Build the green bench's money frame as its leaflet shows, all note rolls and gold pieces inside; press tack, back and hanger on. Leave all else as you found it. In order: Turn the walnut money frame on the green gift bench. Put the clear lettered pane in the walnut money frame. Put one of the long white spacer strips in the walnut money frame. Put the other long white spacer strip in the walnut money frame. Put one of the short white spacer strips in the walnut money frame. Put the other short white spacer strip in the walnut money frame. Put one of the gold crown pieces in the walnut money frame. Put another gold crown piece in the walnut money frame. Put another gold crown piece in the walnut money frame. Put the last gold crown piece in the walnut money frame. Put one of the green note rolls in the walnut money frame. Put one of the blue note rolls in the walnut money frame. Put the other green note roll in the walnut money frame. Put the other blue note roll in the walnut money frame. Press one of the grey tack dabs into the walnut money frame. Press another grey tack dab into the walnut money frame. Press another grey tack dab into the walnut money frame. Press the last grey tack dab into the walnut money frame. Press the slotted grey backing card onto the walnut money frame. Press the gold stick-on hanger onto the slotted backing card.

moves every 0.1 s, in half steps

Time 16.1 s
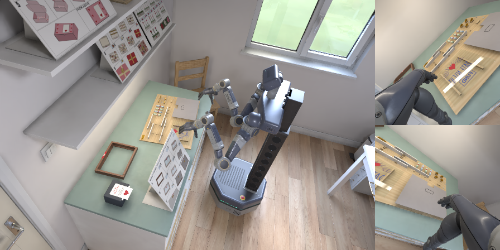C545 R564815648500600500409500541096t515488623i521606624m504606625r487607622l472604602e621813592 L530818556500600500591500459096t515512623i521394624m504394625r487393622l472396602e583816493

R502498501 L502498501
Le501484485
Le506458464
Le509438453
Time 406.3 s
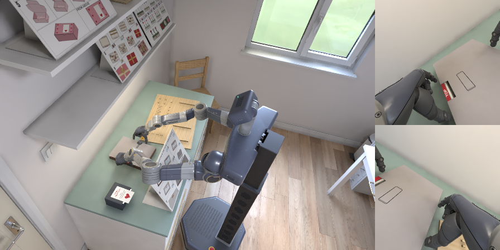C545 R443842554495599489406499534058t515497624i515596626m506543574r490540566l479539560e546770563 L424842503503599512594501465057t515503625i515404626m506457575r490460566l478460559e478752426

R502498493 L507498506
R502498493 L507498506
R502498493 L505498507
R501498491 L505498507
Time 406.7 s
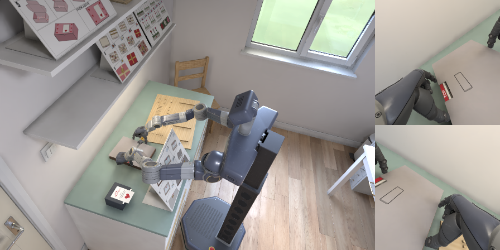C545 R442842553495599489406499534058t514497624i514597626m506543574r490540566l479539560e546770562 L424842504503599512594501465057t513503624i515404626m506457575r490460566l478460559e478752427

R503498492 L507498506t502500500
R506498493 L508498503
R508498493t502500501 L509498501
R508498493i502499500 L509498501t504500500
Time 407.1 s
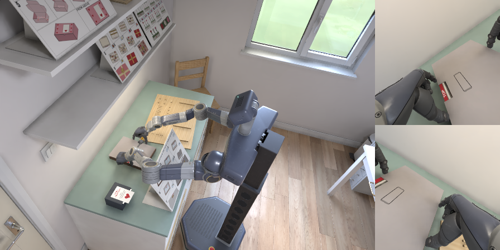C545 R443841553495599489406499534058t513498624i514597625m506543574r490540566l479539560e546770562 L425842504503599511594501465057t513502624i515404625m506457575r490460566l478460559e478752427

Rt503500501
R505500496 L507498502t504501500
R507500502i502498500 L503498497
R509498507 L501498491t505501500
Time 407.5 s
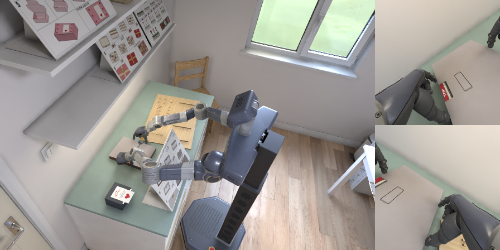C545 R443841553495599489406499534057t515498625i515596625m506543574r490540566l479539560e546770563 L425842504503599512594501465058t515503624i515404626m506457575r490460566l478460559e478752426

R507494506t503499499 L501492491
R505488502 L503486497t502500500
R504484500t499500499i499501500 L502484499t498500500
R503484503 L502486499
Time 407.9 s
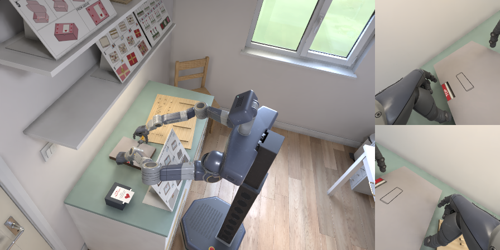C545 R444839554495599489406499534057t516497624i516596625m506543574r490540566l479539560e547769564 L425839503503599512594501465058t517503624i515404626m506457575r490460566l478460559e478751425

R503488501
hold
hold
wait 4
R503502501 L502500499
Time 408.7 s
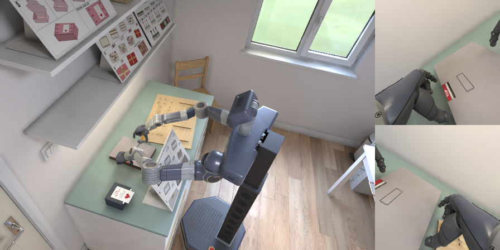C545 R444838554495599489406499534057t515498624i515596625m506543574r490540566l479539560e547768565 L425839503503599512594501465058t516503624i515404626m506457575r490460566l478460559e478751424

L502502499
R503504503 L499504498e499500509
R501504504 L499504498
R503506501 L500504500
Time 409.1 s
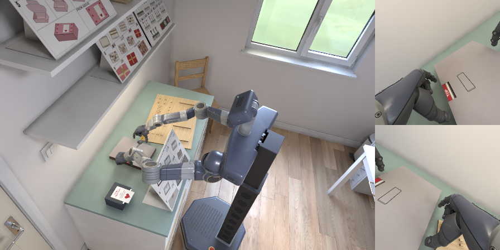C545 R443840555495599489406499534057t515498624i515596625m506543574r490540566l479539560e547769564 L424840503503599512594501465058t516503624i515404626m506457575r490460566l478460559e478750425

R504506500 L502506499
R504506500 L504506499
R502504499 L504506500
R502502495 L504504505
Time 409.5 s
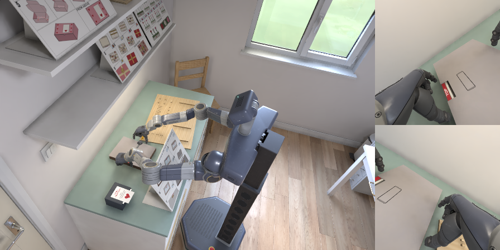C545 R443841554495599489406499534057t515498624i515596625m506543574r490540566l479539560e547770563 L424842503503599512594501465058t516503624i515404626m506457575r490460566l478460559e478752425

R502500495 L505500507
R502498495 L507498506
R502498493 L507496506
R501498491 L505498509
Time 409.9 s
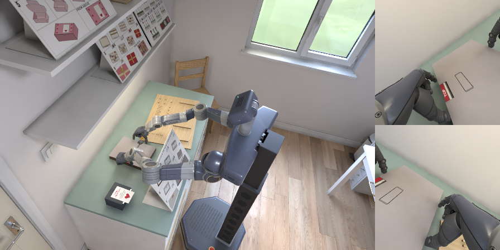C545 R443842553495599489406499534057t515498624i515596625m506543574r490540566l479539560e546770562 L425842504503599512594501465058t515503624i515404626m506457575r490460566l478460559e478752426

R501498491e492494490 L505498509
L507498506t501499500
R504498494 L508498503
Rt502499501i501500501
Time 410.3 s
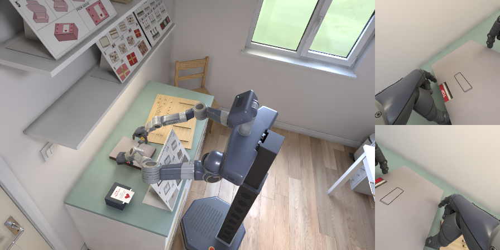C545 R443841553495599489406499534058t513498624i514596625m506543574r490540566l479539560e545769562 L425842504503599511594501465057t513503624i515403625m506457575r490460566l478460559e478752427

R506498493 L507498502
Rt503499501i502500501 Lt503500501
R505500496
R507500502t504499500i502499500 L503498497t504500500
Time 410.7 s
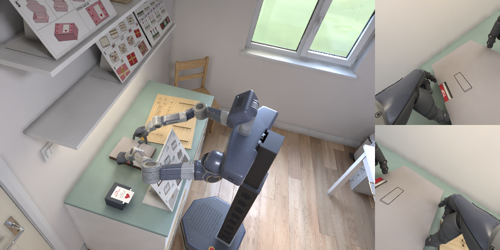C545 R443841553495599489406499534058t514498625i515597626m506543574r490540566l479539560e546769563 L425842504503599512594501465057t513502625i515403625m506457575r490460566l478460559e478752426

R509498507 L501498491
R508494505t503499499 L501492491
R505488502 L502486495
R503484501t499500500i499500500 L502484499t499501500
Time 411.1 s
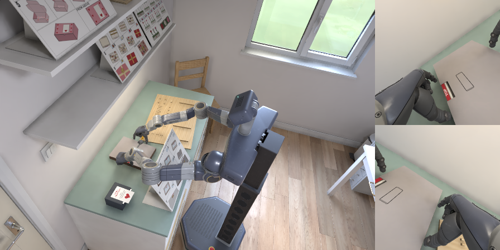C545 R444840554495599489406499534058t517497624i516596626m506543574r490540566l479539560e547768564 L425840503503599512594501465057t517502624i515404626m506457575r490460566l478460559e478751425

R503484501t498500500 L502486499
R504490500 Lt498500500
hold
L503498501
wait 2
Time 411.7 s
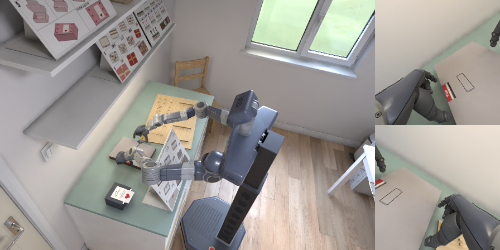C545 R444839554495599489406499534058t515497624i515596626m506543574r490540566l479539560e547768565 L425839503503599512594501465057t515502624i515404626m506457575r490460566l478460559e478750424

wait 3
R503500501
R503502503 L502502499
R506504504 L502504499
R504504505 L502506499
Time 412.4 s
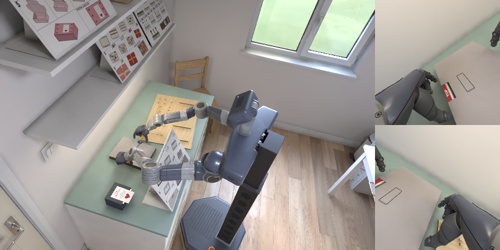C545 R444839554495599489406499534058t515497624i515596626m506543574r490540566l479539560e547768565 L425839503503599512594501465057t515502624i515404626m506457575r490460566l478460559e478751425

R503508503 L503508501e499506509
R504510500 L504512500e498506511
R504512500 L504512499
R504510499 L504512500
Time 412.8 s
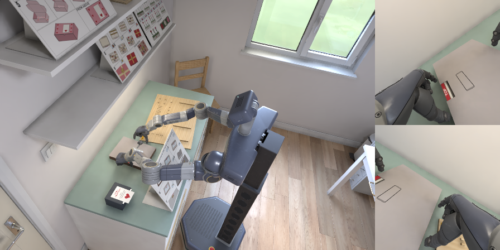C545 R444842555495599489406499534058t515497624i515596626m506543574r490540566l479539560e547770564 L425842503503599512594501465057t515502624i515404626m506457575r490460566l478460559e478752425

R502506495 L504506505
R502500493 L505500509
R502498493 L505498509
R501498491 L507498508
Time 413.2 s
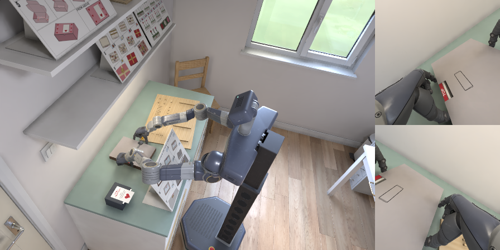C545 R443843554495599489406499534058t515497624i515596626m506543574r490540566l479539560e546770563 L425843504503599512594501465057t515502624i515404626m506457575r490460566l478460559e478753427

R501498491 L507498508
R500498489 L506498511
hold
Rt503501500 L507498506t503500500
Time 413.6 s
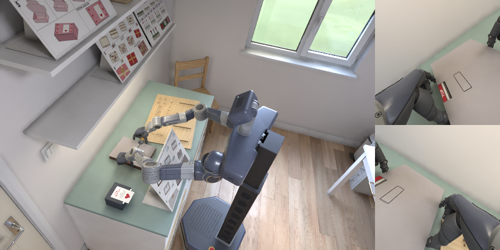C545 R443843553495599489406499534058t513497624i514596625m506543574r490540566l479539560e546770562 L425843505503599511594501466057t512503624i514404625m506457575r490460566l478460559e478753427

R505498502i502501500 L504498499
R508496510t504501500 L501496491t505500501
R507490508 L501490491
R506482504t501500500 L502482495
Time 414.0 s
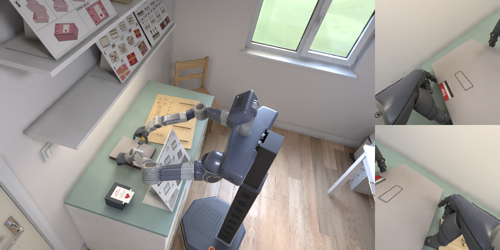C545 R443842554495599489406499534058t516498624i515597626m506543574r490540566l479539560e547770563 L425842504503599512594501465058t516503625i515404626m506457575r490460566l478460559e478753426

R505478502t499500500 L504478499t499500500
R504478500 L502478499e501486502
L502486499e498492507
Le500500504
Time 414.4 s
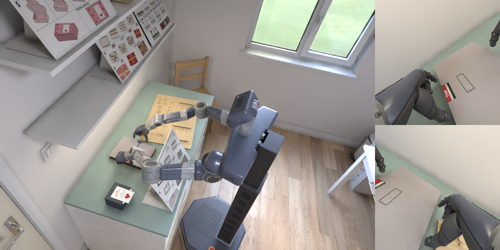C545 R444838555495599489406499534058t515498624i516597626m506543574r490540566l479539560e547768565 L425839503503599512594501465058t516503625i515404626m506457575r490460566l478460559e478750425

R504498499
hold
hold
hold
hold
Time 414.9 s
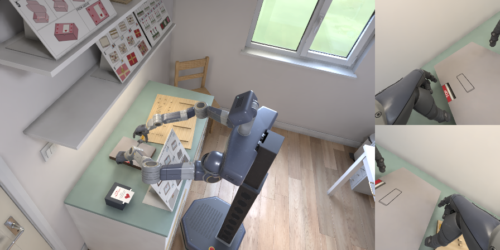C545 R444838554495599489406499534058t515498624i516597626m506543574r490540566l479539560e547768565 L425839503503599512594501465058t516503625i515404626m506457575r490460566l478460559e478750425

hold
R504502500 L502502499
R504504499e495498491 L502504499
R502506499 L501506497
R502506499 L501506497
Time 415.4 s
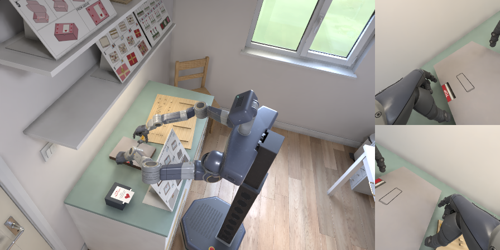C545 R443839554495599489406499534058t515498624i516597626m506543574r490540566l479539560e546768564 L425840503503599512594501465058t516503625i515404626m506457575r490460566l478460559e478750425

R504510499 L501508497
R502508499 L502508499
R501504497 L503506503
R502500495 L506500504
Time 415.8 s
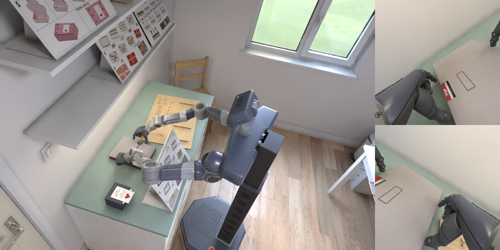C545 R443842554495599489406499534058t515498624i516597626m506543574r490540566l479539560e546769563 L424842503503599512594501465058t516503625i515404626m506457575r490460566l478460559e478752426

R502498495 L507498506
R502498493 L505498507
R502498493 L505498507
R503498490i500499500 L507498506
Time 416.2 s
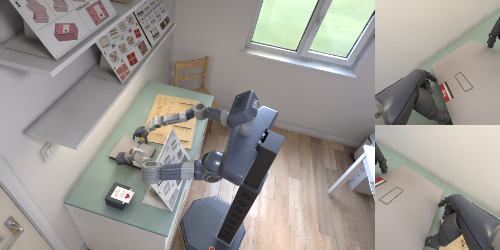C545 R443842553495599489406499534058t514498624i515597625m506543574r490540566l479539560e546769562 L425842504503599512594501465058t514503625i515404626m506457575r490460566l478460559e478752426

Rt501499500i500499500
R506498493 L508498503
R508498493t503499500 L510498503
hold
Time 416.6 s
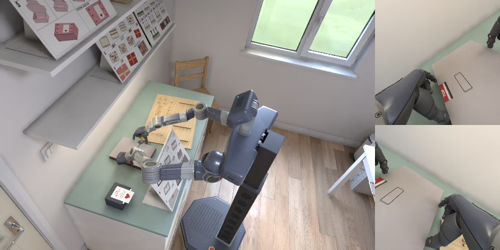C545 R443841553495599489406499534058t513497624i514597625m506543574r490540566l479539560e546769563 L425842504503599512594501466058t513503625i515404625m506457575r490460566l478460559e478752426

L507498502
R505498496t504499501 Lt504499499
R507498502i502499501 L503498497
R509498507 L501496491t504500499i501500500
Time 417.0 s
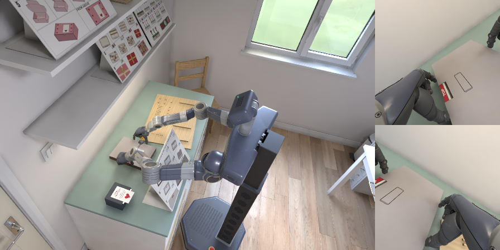C545 R444841553495599489406499534058t514497625i514597625m506543574r490540566l479539560e546769563 L426842504503599512594501465057t514502624i515404625m506457575r490460566l478460559e478752426

R507494506t504500500i502499500 L501492491
R505488502 L500486496
R504482500t499500499i499501499 L502484499t499501501
R504484500i499501500 L504486499t498501501e500490504
